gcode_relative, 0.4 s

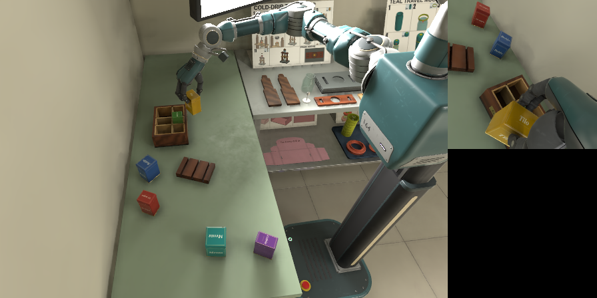R 537 -411 162, -1 -1 -100, 88 48 -1, 35, tips 15 23 124, 23 73 125, 6 73 125, -10 42 57, -22 41 51. Base. Camera 544 430 787, -10 -66 -74, -99 15 0

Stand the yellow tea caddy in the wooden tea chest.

G91 G1 X45.4 Y-33.1 Z12.7 A0.2 B0.2 C-20.6 S20.2
